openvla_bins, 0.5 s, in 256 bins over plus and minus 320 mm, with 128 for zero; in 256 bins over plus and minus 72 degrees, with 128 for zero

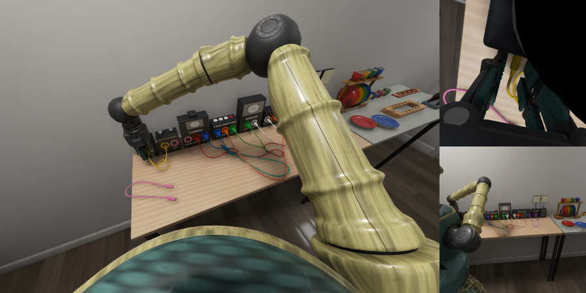R -329 29 670, -2 66 75, 93 -27 26, 26. Base. Head 5 46. Camera 1415, 0 -70 -72

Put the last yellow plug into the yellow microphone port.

128 126 124 128 128 128 59 128 128 128 128 128
